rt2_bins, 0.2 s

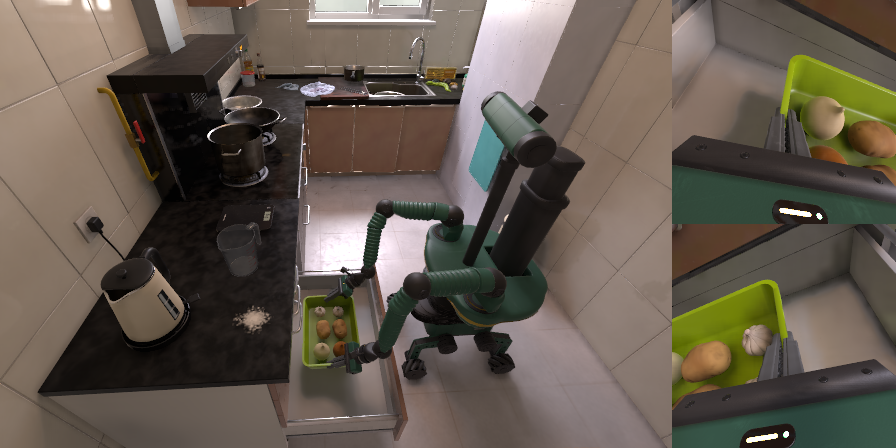R 663 -47 342, 77 10 -63, 0 -99 -16, 3. L 663 285 339, 76 -11 -64, 0 -99 17, 3. Base. Camera 691 874 1607, -6 -76 -64, -100 7 1

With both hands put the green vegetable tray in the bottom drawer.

0 139 130 104 128 128 128 254 139 130 103 128 128 128 254 128 128 128
